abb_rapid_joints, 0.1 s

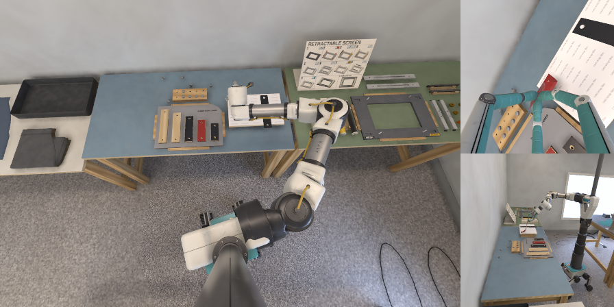R joints 90 51 -109 113 41 -69 -88, 700 -260 222, 61 -17 -77, -75 20 -64, 0, tips 0 -5 198, 3 3 198, -5 3 199. Torso joints 496. Base. Camera 30 -26 1135, 34 -11 -93, -30 -95 0
MoveAbsJ [90.0,51.1,-108.6,112.9,40.5,-69.5,-88.3], vmax, fine, tool0;
g_MoveTo 0.0;
Set_thumb [0.0,-4.8,198.3];
Set_index [2.6,2.9,198.4];
Set_middle [-4.9,3.2,198.8];
Set_torso [496.3];
Set_base [0.0,0.0,0.0];

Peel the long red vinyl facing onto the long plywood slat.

MoveAbsJ [94.5,48.7,-106.0,106.2,52.9,-69.3,-97.1], vmax, fine, tool0;
g_MoveTo 26.7;
Set_thumb [0.0,13.6,190.3];
Set_index [-19.0,-10.8,186.5];
Set_middle [19.9,-11.6,185.6];
Set_base [0.0,0.2,0.0];
